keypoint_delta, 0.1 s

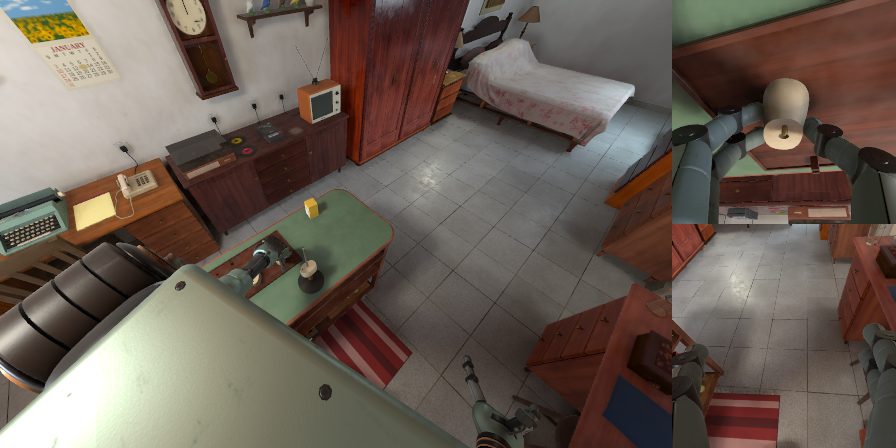R 376 663 29, 58 50 64, 73 3 -68, 126, tips 0 -75 146, 12 74 147, -12 74 147. L -266 873 511, -18 90 39, -91 0 -41, 28, tips 0 23 145, 12 -23 147, -12 -21 147. Base. Head 30 52. Camera 907, -1 78 62, 100 1 0

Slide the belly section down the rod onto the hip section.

R500500500 L501501501514500506487500494t500478492i500519494m500517494 B500500500
